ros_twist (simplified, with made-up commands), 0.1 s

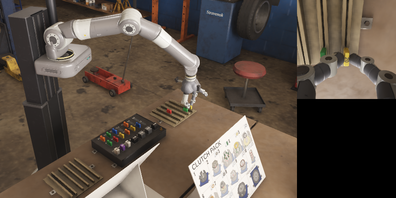R 737 197 49, 5 10 -99, 44 89 11, 6, tips 0 -16 176, 30 125 157, 0 14 179, -30 124 157. Base. Camera 878 -1318 983, -21 83 -52, 97 26 2

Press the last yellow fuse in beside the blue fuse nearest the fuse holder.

twist: {linear: {x: 0.000, y: 0.000, z: 0.000}, angular: {x: 0.00, y: 0.00, z: 0.00}}
gripper: {position: 0.000}
thumb: {thumb_x: 0.000, thumb_y: 0.090, thumb_z: -0.044}
index: {index_x: 0.000, index_y: -0.025, index_z: 0.019}
middle: {middle_x: 0.000, middle_y: -0.124, middle_z: -0.077}
ring: {ring_x: 0.000, ring_y: -0.035, ring_z: 0.030}
cmd_vel: {linear: {x: 0.000, y: 0.000}, angular: {z: 0.00}}
